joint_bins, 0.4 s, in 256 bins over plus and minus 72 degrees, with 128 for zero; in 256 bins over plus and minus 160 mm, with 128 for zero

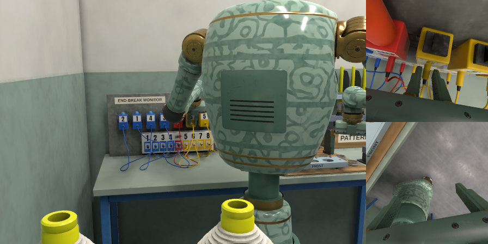R joints 36 50 -57 115 89 -110 90, 363 -242 133, 0 0 -100, 0 -100 0, 110. L joints 19 31 5 93 46 -102 61, 506 492 181, 41 29 -87, 57 -82 -1, 21. Torso joints 415. Base. Camera -1039 -240 470, 88 45 -17, 45 -89 -1

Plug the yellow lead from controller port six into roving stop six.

128 128 128 128 128 128 128 255 123 127 131 139 131 119 133 49 128 128 128 128
